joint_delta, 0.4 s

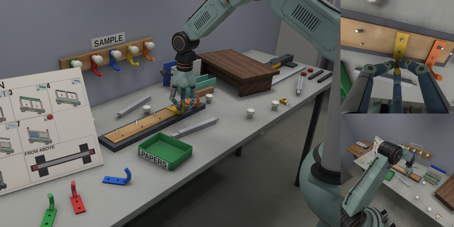R joints -14 49 81 -3 44 112, 551 140 61, -1 -1 -100, -11 -99 1, 12, tips 0 -14 146, 11 6 147, -13 8 146. Torso joints 279. Base. Camera -409 860 662, 73 -50 -47, -55 -83 4

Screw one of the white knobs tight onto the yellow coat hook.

R501486503501510499540t500480501i518511500m484509500
